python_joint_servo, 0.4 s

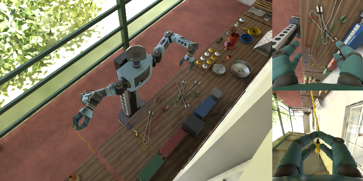R joints 86 116 -32 111 40 -93 -48, 220 -693 1477, 26 -95 -17, 96 27 0, 0, tips 19 -4 131, 19 5 132, -19 13 131, -19 -12 131. L joints 89 111 -70 121 115 -100 -154, 299 410 1136, 4 -25 -97, 98 17 0, 88, tips 19 52 131, 19 -52 131, -19 -52 131, -19 52 131. Torso joints 760. Base. Camera 824 -714 2594, -40 35 -85, 71 70 -5
right.servo_j([1.499, 2.022, -0.567, 1.939, 0.693, -1.624, -0.839])
right.gripper.move(0.000)
right.move_thumb(0.019, -0.004, 0.131)
right.move_index(0.019, 0.005, 0.132)
right.move_middle(-0.019, 0.013, 0.131)
right.move_ring(-0.019, -0.012, 0.131)
left.servo_j([1.545, 1.929, -1.214, 2.120, 2.001, -1.743, -2.694])
left.gripper.move(0.088)
left.move_thumb(0.019, 0.052, 0.131)
left.move_index(0.019, -0.052, 0.131)
left.move_middle(-0.019, -0.052, 0.131)
left.move_ring(-0.019, 0.052, 0.131)
torso.move(0.760)
base.move(0.000, 0.000, 0.000)

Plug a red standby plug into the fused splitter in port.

right.move_thumb(0.019, 0.018, 0.118)
right.move_index(0.019, -0.028, 0.109)
right.move_middle(-0.019, -0.019, 0.112)
right.move_ring(-0.019, 0.019, 0.112)
